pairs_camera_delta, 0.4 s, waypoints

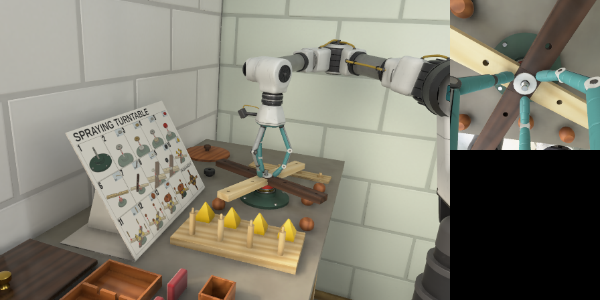R 121 65 1085, -5 95 30, 67 -19 71, 38, tips 0 -25 199, 22 12 199, -23 13 199. Base. Camera 1270, 5 -95 -30

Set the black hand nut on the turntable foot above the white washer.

position x=+0 y=-10 z=-2 rotation rx=-0.1 ry=-0.6 rz=-0.5 grip=+8 thumb thumb_x=+0 thumb_y=-4 thumb_z=+1 index index_x=+3 index_y=+2 index_z=+0 middle middle_x=-2 middle_y=+1 middle_z=+0 | base forward=+0 left=+0 turn_left=+0.0
